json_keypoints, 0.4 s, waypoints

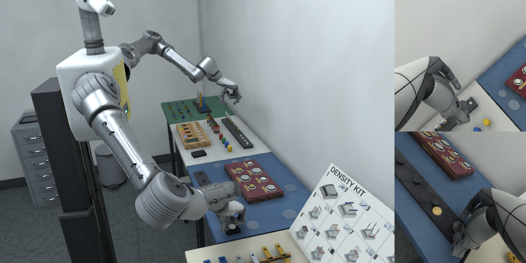R 482 -190 20, 1 5 -100, 85 53 3, 16, tips 16 28 122, 18 74 124, 7 47 80, -11 43 71. L 581 410 293, 0 0 -100, -100 2 0, 14, tips 16 -29 123, 18 -72 124, 7 -47 80, -11 -44 71. Base. Camera 335 -1167 851, 4 91 -40, 100 -7 -6
{"right": {"points": [481.3, -195.7, 139.7, 466.8, -199.8, 19.2, 497.6, -180.3, 20.4], "thumb": [15.9, 27.7, 122.4], "index": [17.6, 74.0, 123.6], "middle": [6.8, 46.8, 80.4], "ring": [-10.8, 43.4, 71.1]}, "left": {"points": [580.4, 410.2, 413.1, 563.4, 410.1, 293.0, 597.8, 409.4, 293.1], "thumb": [16.1, -29.1, 122.6], "index": [17.5, -72.4, 124.0], "middle": [7.2, -47.0, 79.8], "ring": [-10.6, -43.6, 71.1]}, "base": [0.0, 0.0, 0.000]}

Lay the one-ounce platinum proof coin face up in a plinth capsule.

{"right": {"points": [481.3, -195.8, 139.8, 470.7, -197.5, 19.5, 493.9, -182.8, 20.4], "thumb": [17.1, 34.7, 122.5], "index": [18.1, 67.8, 123.7], "middle": [6.8, 46.8, 80.5], "ring": [-10.8, 43.4, 71.2]}, "left": {"points": [580.4, 410.2, 413.0, 563.3, 410.2, 293.0, 597.9, 409.4, 293.1], "thumb": [16.4, -29.9, 122.5], "index": [17.3, -72.3, 124.0], "middle": [7.2, -47.1, 79.9], "ring": [-10.6, -43.6, 71.2]}, "base": [-0.1, 0.0, 0.000]}
